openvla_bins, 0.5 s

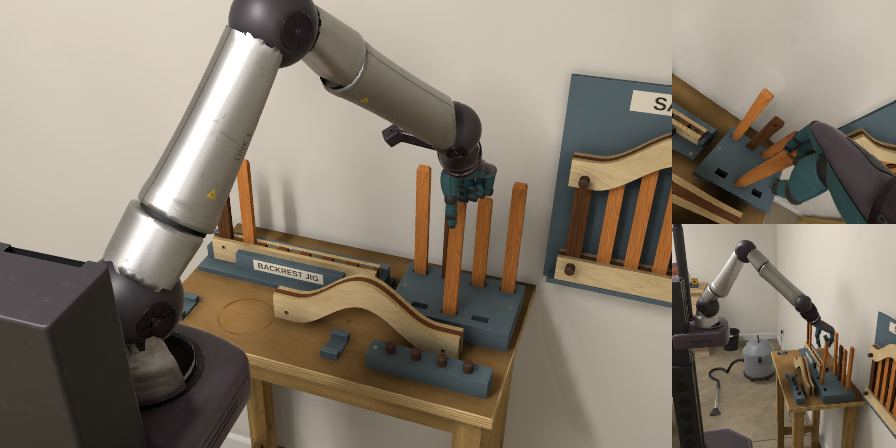R 201 -19 1340, 2 84 54, 38 -51 77, 19, tips 15 23 125, 15 70 126, 6 44 74, -10 40 66, -21 39 59. Base. Camera 1761, -2 -84 -54

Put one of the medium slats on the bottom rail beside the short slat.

130 128 133 128 128 128 7 128 134 128 128 123 128 128 128 128 128 128 128 128 128 128 128 128 128
